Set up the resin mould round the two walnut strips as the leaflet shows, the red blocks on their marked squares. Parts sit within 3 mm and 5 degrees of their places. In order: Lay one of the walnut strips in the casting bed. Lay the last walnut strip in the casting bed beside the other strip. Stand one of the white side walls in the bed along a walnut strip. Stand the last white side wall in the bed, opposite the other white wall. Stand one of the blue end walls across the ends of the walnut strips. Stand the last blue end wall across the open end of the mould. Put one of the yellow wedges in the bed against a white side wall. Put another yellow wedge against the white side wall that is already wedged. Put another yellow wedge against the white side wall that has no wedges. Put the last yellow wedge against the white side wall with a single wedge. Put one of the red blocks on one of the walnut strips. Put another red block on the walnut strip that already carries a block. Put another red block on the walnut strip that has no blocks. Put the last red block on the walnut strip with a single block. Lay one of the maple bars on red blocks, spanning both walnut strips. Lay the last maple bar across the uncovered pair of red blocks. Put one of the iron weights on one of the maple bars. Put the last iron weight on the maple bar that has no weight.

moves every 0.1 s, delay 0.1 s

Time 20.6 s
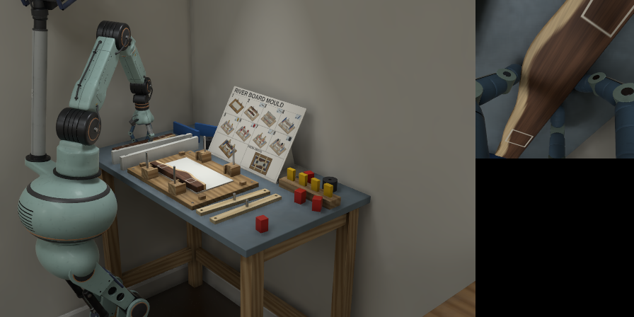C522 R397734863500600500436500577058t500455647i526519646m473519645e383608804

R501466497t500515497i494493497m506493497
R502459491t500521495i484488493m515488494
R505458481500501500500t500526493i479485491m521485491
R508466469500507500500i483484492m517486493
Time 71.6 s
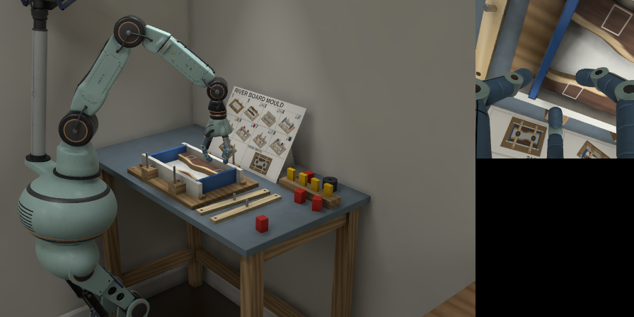C522 R483706754501600497453503588054t500464646i530517647m470518647e410597755

R524490552500543500500
R524493553501545500500
R525496553501546499500
R524497553500544499500
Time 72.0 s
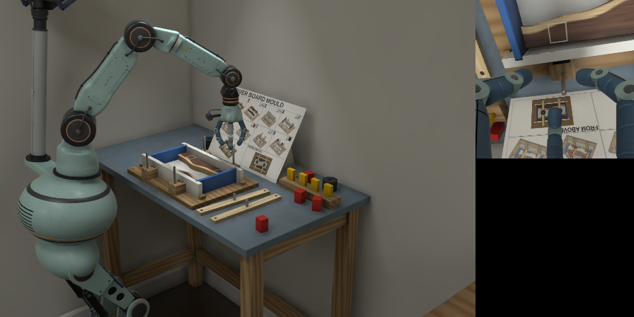C522 R493702776499600497516503599055t500464646i530517647m469518647e418604763

R523499550501536500500
R520500544501526500500
R514502530501514500500
R508504517
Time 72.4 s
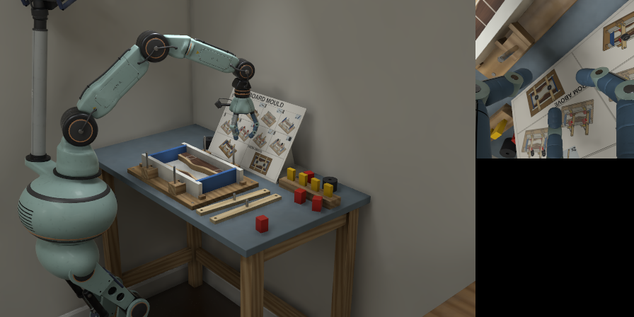C522 R503701797498600497559504581055t500464646i530517647m469518647e426615772

R503504507501501499500
R501503502
R500501500500500500500
hold
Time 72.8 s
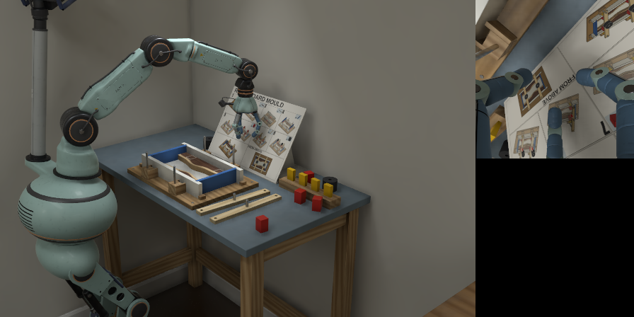C522 R504703800498600498561503579055t500464646i530517647m469518647e427617773

hold
hold
B500497500
B499493500
B498488500
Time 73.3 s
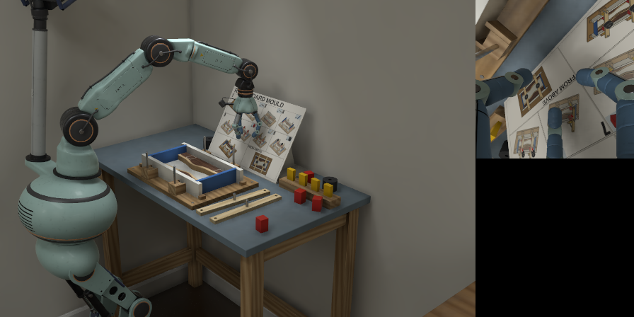C522 R504703799498600497561503579055t500464646i530517647m469518647e428617771

B497483500
B497478500
B497474499
B496471499
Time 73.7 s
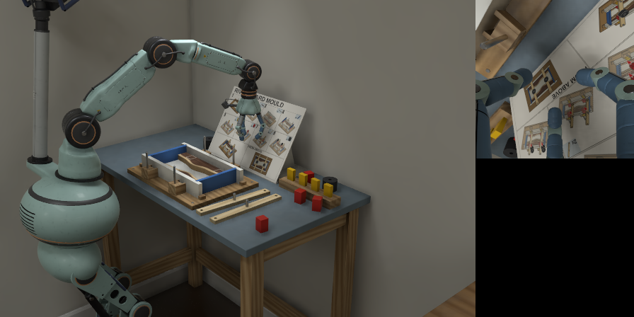C522 R509703792498600497561503579055t500464646i530517647m469518647e433617764

B495468500
B495465500
B495464500
B495463499
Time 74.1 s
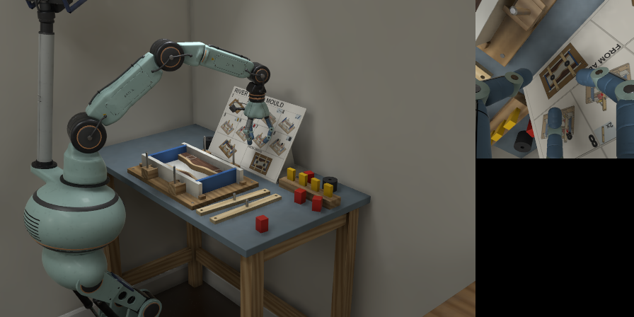C522 R517703780498600498561503579055t500464646i530517647m469518647e441617751

B495463499
B495464500
B495465500
B495466500
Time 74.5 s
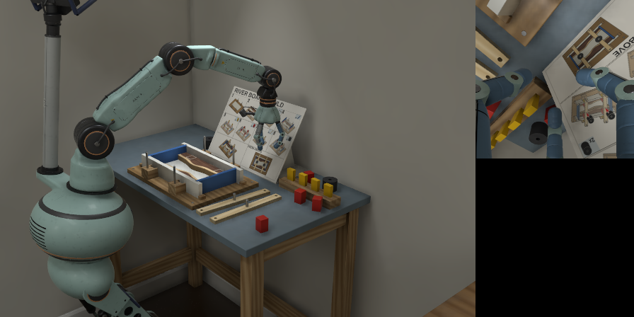C522 R526703767498600498561503579055t500464646i530517647m469518647e450617738

B496469499
B496472500
B496476500
B497481500
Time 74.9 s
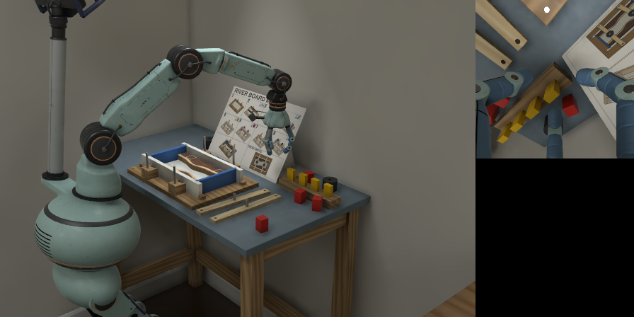C522 R534703755498600498561503579055t500464646i530517647m469518647e457617727

B498486499
B499491500
B500495500
hold
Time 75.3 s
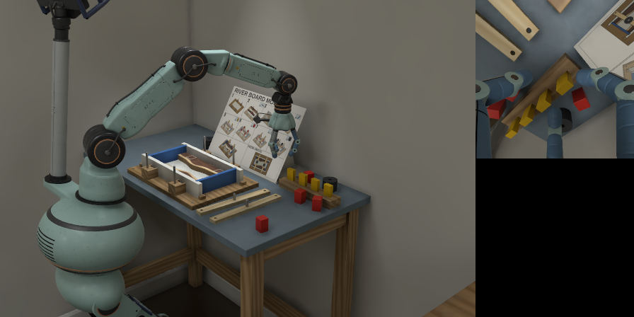C522 R537703751498600498561503579055t500464646i530517647m469518647e459617724

hold
B499498500
B499497500
B499496500
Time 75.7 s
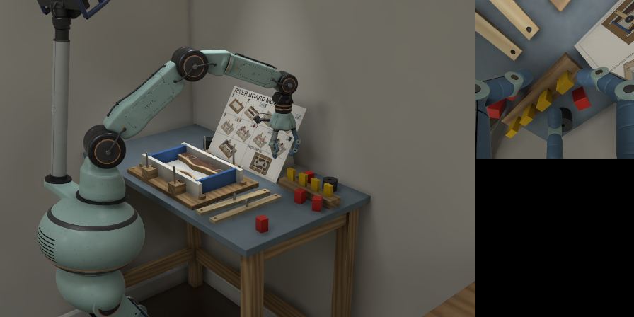C522 R537703750498600497561503579055t500464646i530517647m469518647e460617723

B499495500
B499494500
B499493500
B499493500
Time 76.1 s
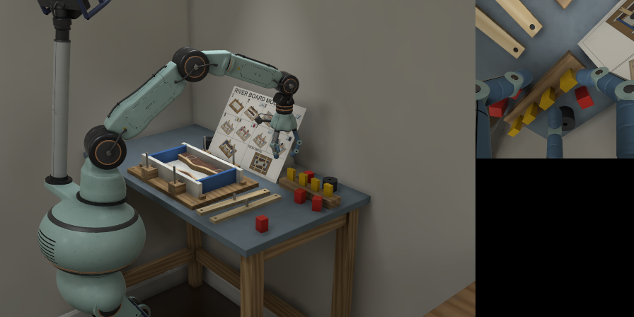C522 R538703748498600497561503579055t500464646i530517647m469518647e461617721

B499492500
B499492500
B499491500
B499491500
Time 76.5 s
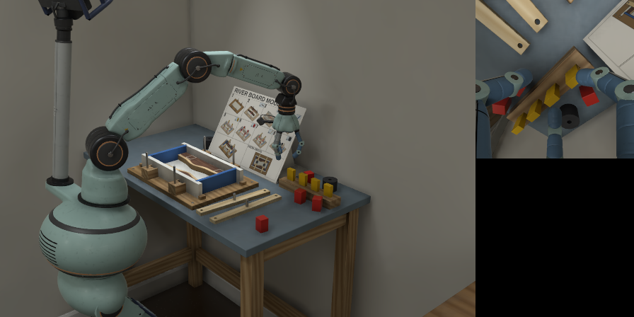C522 R540703745498600498561503579055t500464646i530517647m469518647e463617718

B499490500
B499490500
B498489500
B498489500
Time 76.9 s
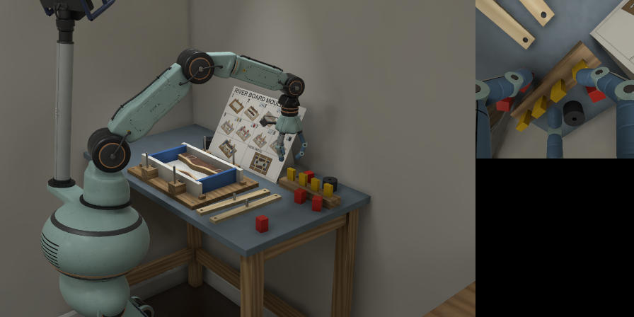C522 R542703742498600497561503579055t500464646i530517647m469518647e465617714

B498489499
B499490499
B499490500
B499489500
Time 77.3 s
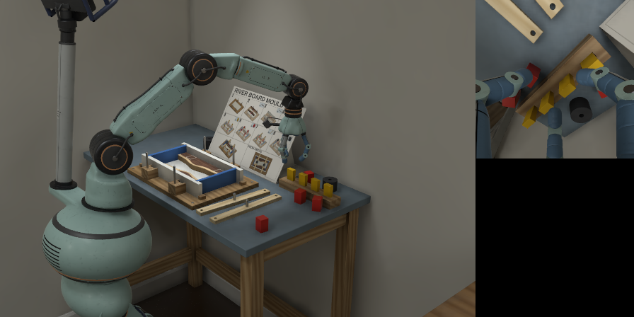C522 R545703737498600498561503579055t500464646i530517647m469518647e468617710

B498489500
B498490500
B499491500
B499491500
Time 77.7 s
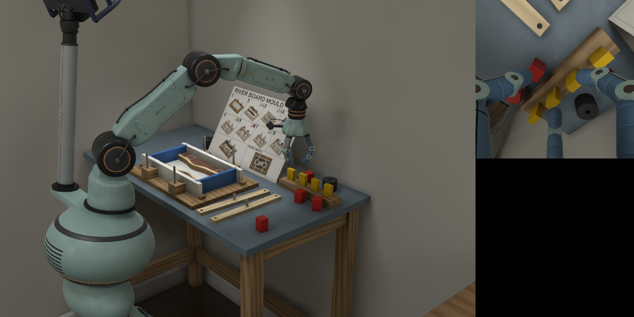C522 R547703734498600498561503579055t500464646i530517647m469518647e470617707

B499491500
B499492500
B499493500
B499494500
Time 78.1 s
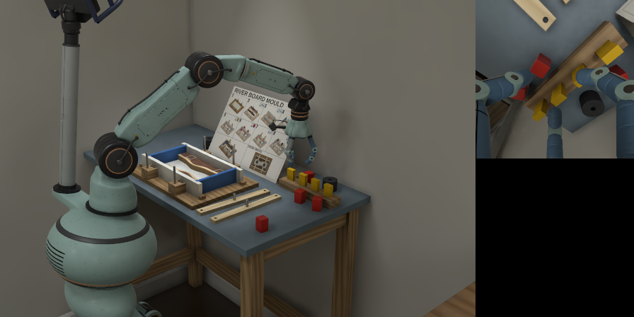C522 R550703731498600498561503579055t500464646i530517647m469518647e472617704

B499494500
B499495500
B499496500
B500497500
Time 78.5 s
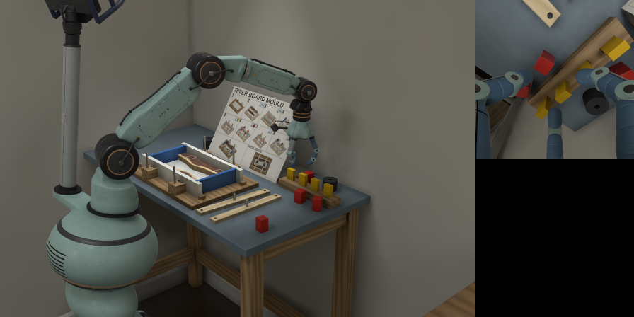C522 R551703729498600498561503579055t500464646i530517647m469518647e474617702

B500497500
hold
hold
hold
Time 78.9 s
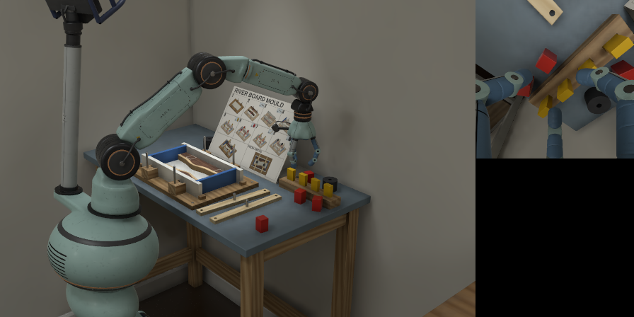C522 R552703728498600498561503579055t500464646i530517647m469518647e474617701

hold
hold
hold
hold
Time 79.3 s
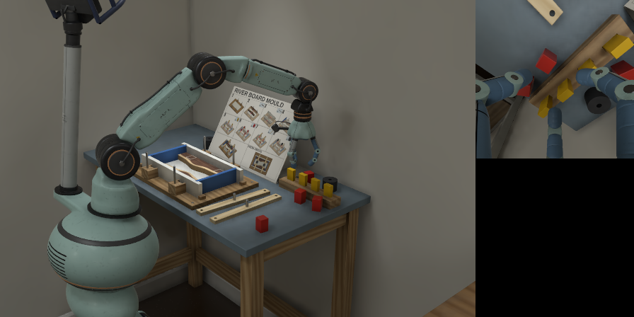C522 R551703728498600498561503579055t500464646i530517647m469518647e474617701

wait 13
R500501501
R501504505500501500500
R503509510500503500500
R506515517501508499500
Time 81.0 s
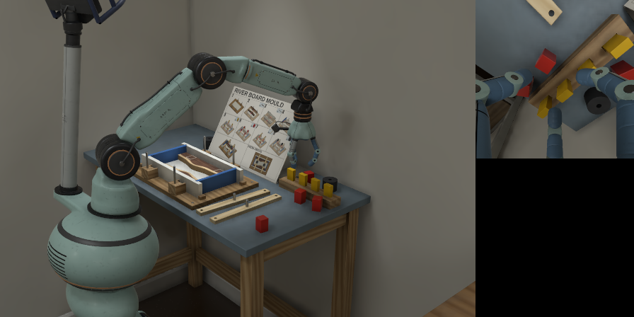C522 R552704729498600498562503578055t500464646i530517647m469518647e475618702

R507519522502512498500
R507518521502512498500
R505515517501510499500
R504510512501506499500
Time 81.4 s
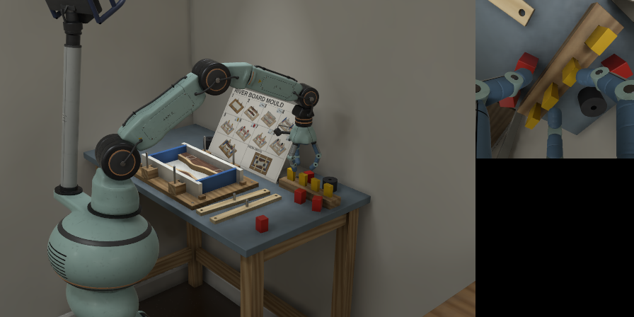C522 R555711738500600500574500567055t500464646i530517647m469518647e478625707

R503507508
R501504505500501500500
hold
hold
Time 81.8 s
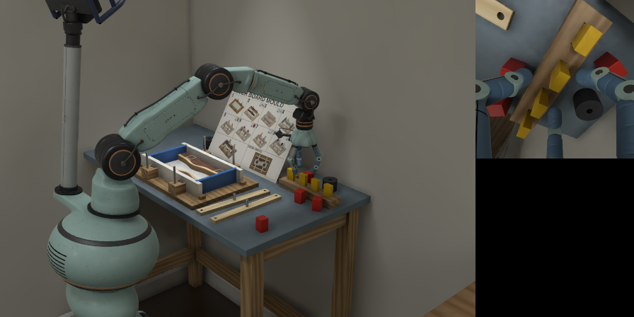C522 R555714741500600500577500564055t500464646i530517647m469518647e479627708

R500500500
hold
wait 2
R500506500t500504500i495497500m505497500
R500513500500500499500
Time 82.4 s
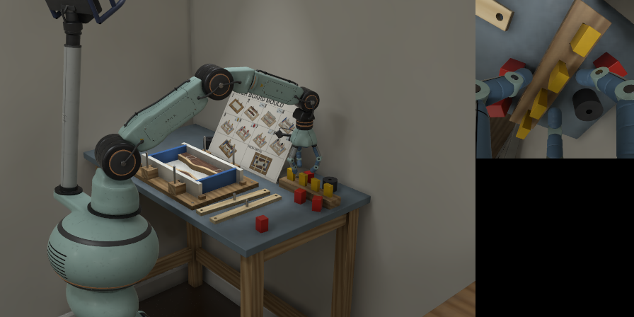C522 R555714741500600500577500564055t500464646i530517647m470518647e479627708

R500515500t500504500m505497500
R500512500t500504500i495497500m505497500
R500507500t500504500i495497500m505497500
Rt500504500i495497500m505497500
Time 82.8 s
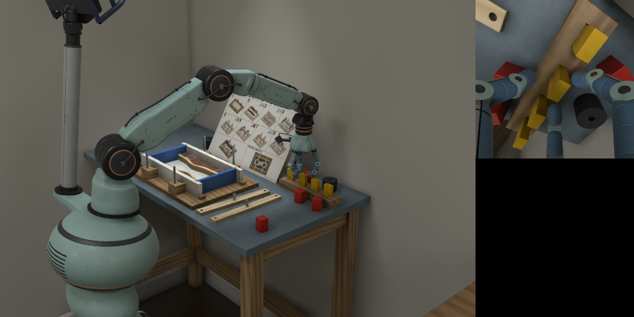C522 R556720741501600500577499564041t500470646i524514647m476514647e480629708

R500500500t500504501i495497500m505497500
Rt500504501i499500500m501500500
Rt500505500
Rt500506499
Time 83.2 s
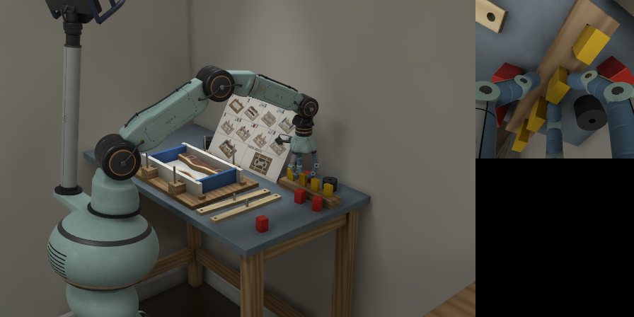C522 R556720741501600500577499564034t500475647i522512647m478512647e480629708

Rt500506499
Rt500505500
Rt500504500
Rt500504500
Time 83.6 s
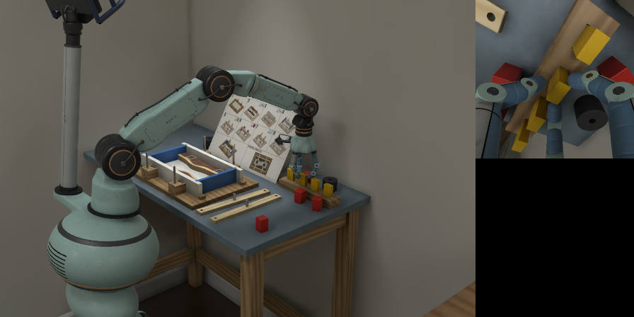C522 R556720741501600500577499564030t500482646i522513647m478513647e480629708

Rt500505500
Rt500504500
Rt500504500
Rt500505500
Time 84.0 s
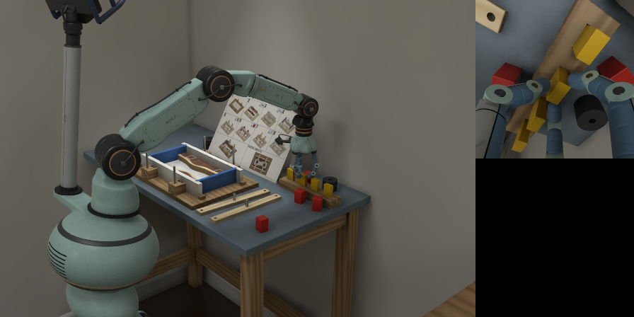C522 R556720741501600500577499564027t500487646i522513647m478513647e480629708

hold
Rt500505500
Rt500503498i494496497m506496497
Rt500510494i483490492m517490492
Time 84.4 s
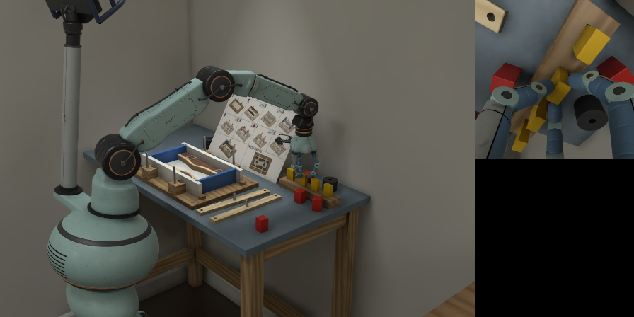C522 R556720741501600500577499564024t500492647i522513647m478513647e480629708

Rt500516489i474485485m526485485
Rt500518488i473485484m527485484
R500499500t500517489i473486484
R500492500
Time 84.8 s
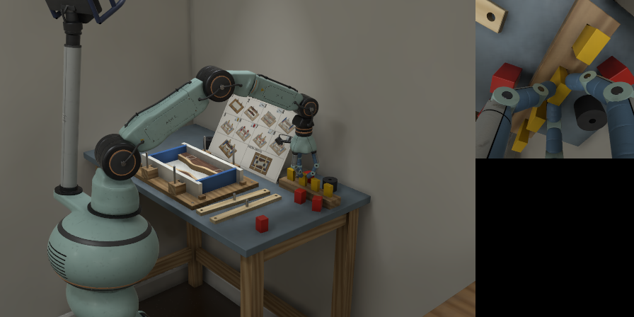C522 R556720741501600500577499564018t500494645i520510646m480511646e480629708

R500483500m527487484
R498470501t500516490i473487484
R495460503
R486455507
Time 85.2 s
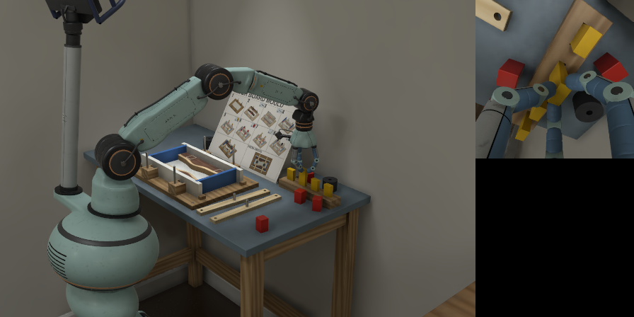C522 R555710742501600500577499564018t500494645i520510646m480511646e477624708

R476457513
R465464520500500501500
R456472526
R450483529
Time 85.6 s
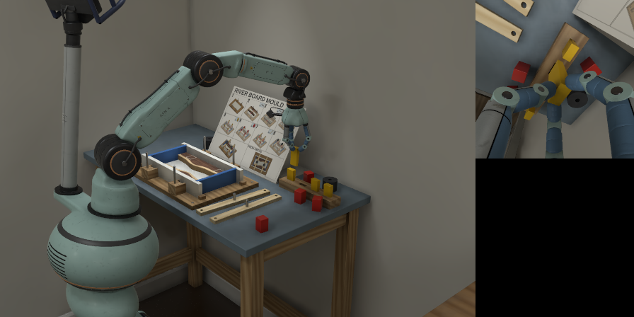C522 R543694748501600500577499564018t500494645i520510646m480511646e466612708

R446490530501500501500
R444494531501500502500
R444495532501500502500
R444497532501500502500
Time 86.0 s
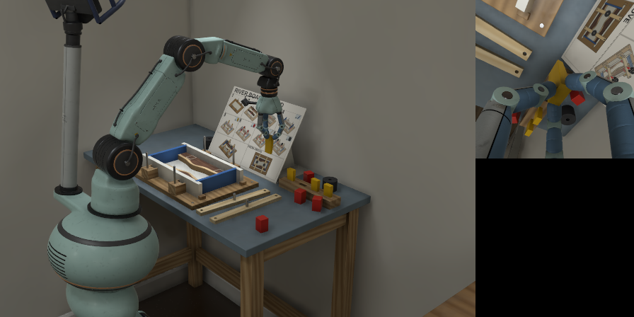C522 R519689762500600501577499564018t500494645i520510646m480511646e452603710

R444497532501500502500
R444497532501500502500
R444497532502500502500i472488484m528488484
R445497534
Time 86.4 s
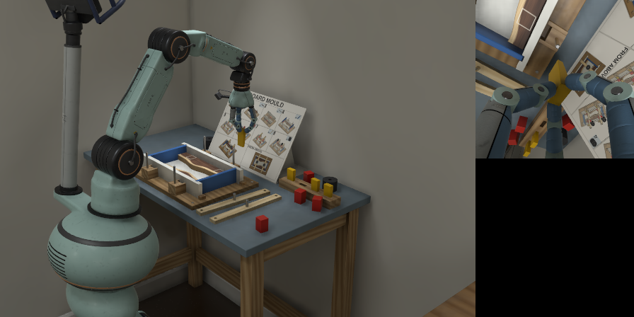C522 R495688776498600502577500564018t500494645i520510646m480511646e442598712

R446499535501500502500
R449502538501500502500
R454506540
R463515540501500501500
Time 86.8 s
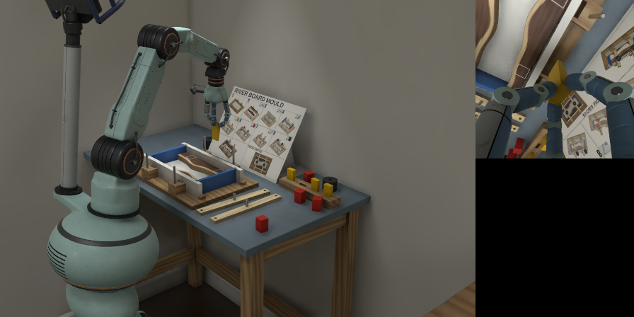C522 R472688791497600504577500564018t500494644i520511646m480511646e435599718

R473525538
R485532526501500501500
R492535514
R497527505
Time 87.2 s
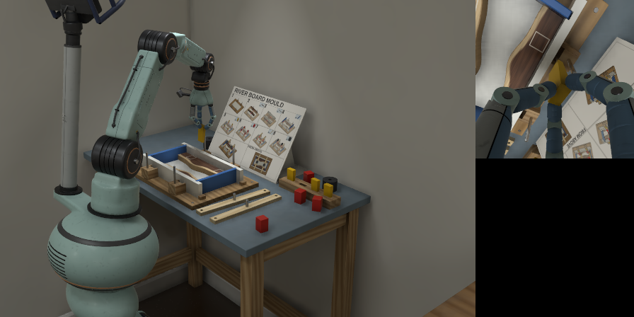C522 R462700805496600504577501564018t500494644i520511646m480511646e435606728

R499517501
R500508500t500515491i472489484
R501504500
hold
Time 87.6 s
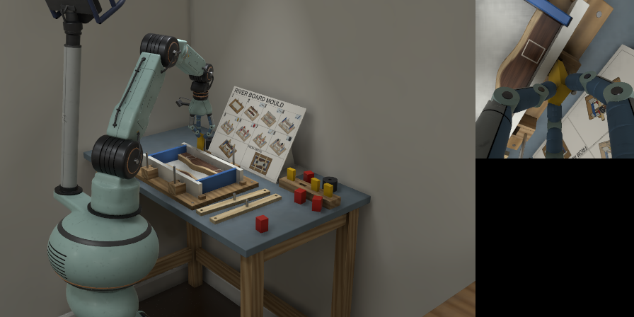C522 R461706806496600505577500564018t500494644i520511646m480511646e436607730

hold
hold
R499501499501500500500
R498503498502500499500
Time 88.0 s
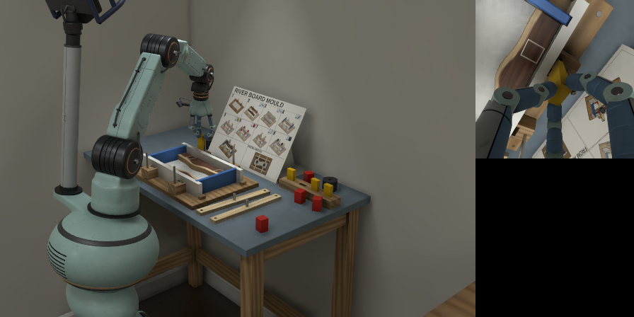C522 R461707806496600505577500564018t500494644i520511646m480511646e436607729

R498504498502500499500
R498504498t500514491i471489483m529488483
R499503500
R500502500
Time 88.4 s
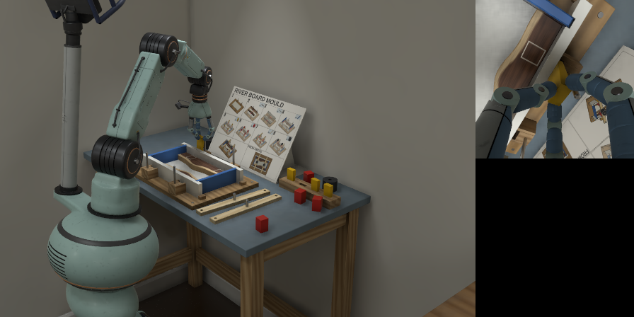C522 R461708805497600507577498564018t500494644i520511646m480511646e435606729

R501502499
R501502499500500499500
R500503500
R499504501499500499500
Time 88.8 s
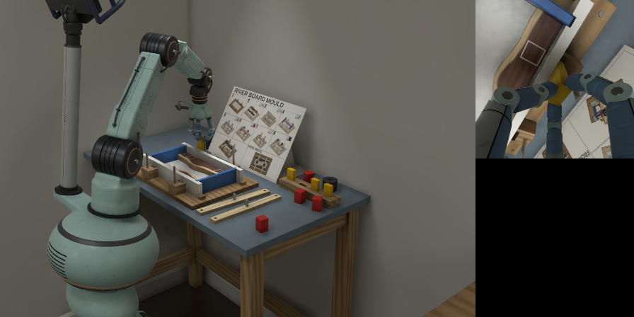C522 R461709805497600507577498564018t500494644i520511646m480511646e435607729

R499505501498500498500t500513493
R498505502497500498500
R498505502497500498500
R499505502497500498500
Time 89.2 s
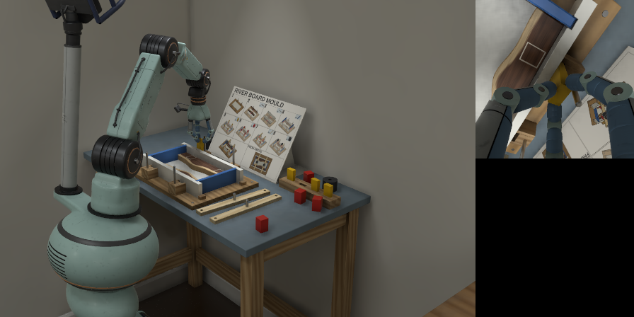C522 R460711806500600503577498564018t500494645i520511646m480511646e435608731

R499505501
R499506500500500499500
R499506500t500513492m530489482
R499505500
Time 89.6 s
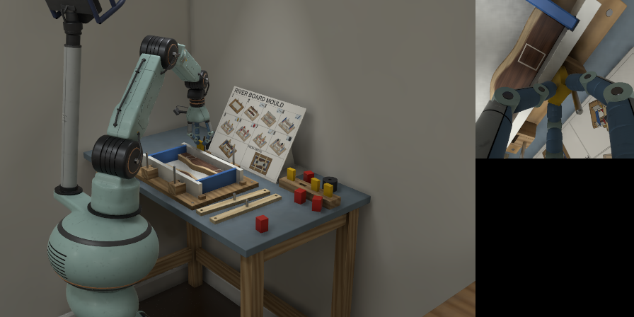C522 R460714806502600502576497564018t500494645i520511646m480511646e434609733

R500505500
R500506500
R500506499
R500505499
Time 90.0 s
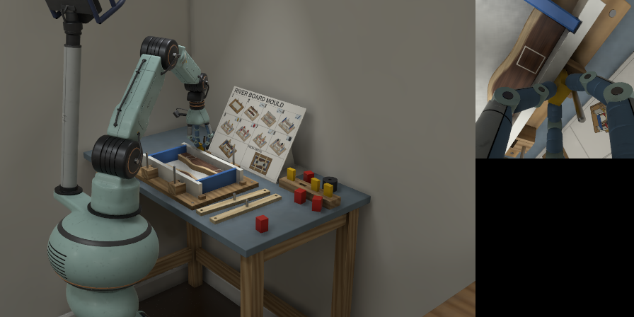C522 R460716806501600502576497564018t500494645i520511646m480511646e435610733

R500505500
hold
hold
R500500500
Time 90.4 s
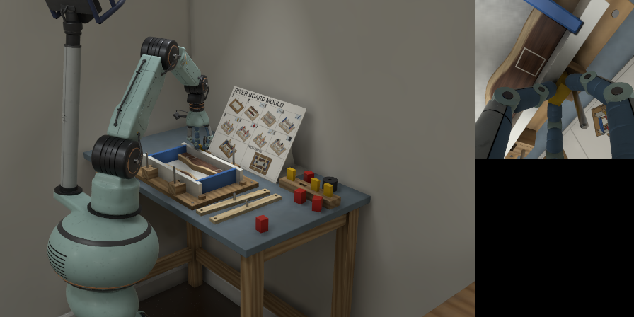C522 R460718806502600502576497564018t500494645i520511646m480511646e435611734

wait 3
R500501500
Rt500512493m530489483
hold
hold
R500499500t500507496i482493491m519493491
R500497500t500501499i496499499m504499499
R500496500t500498500i501501500m499501500
R500494500t500497500i503502500m497502500
R500486500t500489501i506504500m494504500
